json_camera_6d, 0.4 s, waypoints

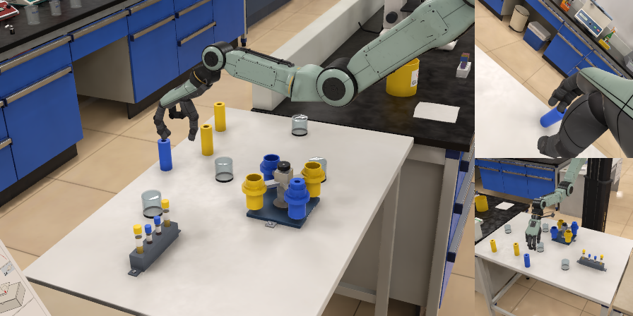R -165 -68 1841, 3 89 46, -95 -12 30, 58, tips 19 18 148, 31 95 150, 8 95 149, -13 48 80. Base. Camera 1755, -3 -89 -46
{"arm": {"position": [-0.165, -0.068, 1.841], "rotation": [-0.320, 0.446, -0.836, -0.947, -0.123, 0.297], "gripper": 0.058, "thumb": [0.019, 0.018, 0.148], "index": [0.031, 0.095, 0.150], "middle": [0.008, 0.095, 0.149], "ring": [-0.013, 0.048, 0.080]}, "base": [0.000, 0.000, 0.000]}

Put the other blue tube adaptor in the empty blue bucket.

{"arm": {"position": [-0.166, -0.067, 1.844], "rotation": [-0.310, 0.451, -0.837, -0.950, -0.114, 0.290], "gripper": 0.058, "thumb": [0.019, 0.017, 0.148], "index": [0.030, 0.095, 0.150], "middle": [0.008, 0.095, 0.150], "ring": [-0.013, 0.048, 0.080]}, "base": [0.063, 0.000, -0.001]}
